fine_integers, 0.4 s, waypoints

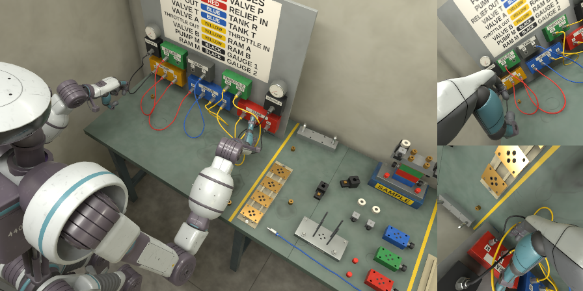R 792 -268 928, 97 23 -1, 1 -8 -100, 113, tips 22 -10 153, 33 125 155, 9 122 155. L 579 279 973, 34 -1 -94, -94 0 -34, 18, tips 24 -31 133, 25 -85 135, 9 -54 93. Base. Camera -68 -651 2067, 50 32 -80, 56 -83 2
79214,-26803,92769,-13743,9910,-10922,11313,2192,-1012,15276,3333,12493,15479,908,12189,15466,57935,27870,97347,-20315,20382,-3652,1827,2369,-3109,13313,2530,-8518,13514,866,-5434,9272,0,0,0

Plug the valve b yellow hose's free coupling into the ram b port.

79445,-26400,91915,-13738,9903,-10945,8581,2092,88,15376,3325,10889,15523,904,10367,15463,57936,27890,97360,-20313,20382,-3659,1861,2367,-3063,13272,2499,-8563,13517,867,-5436,9284,1,0,-3
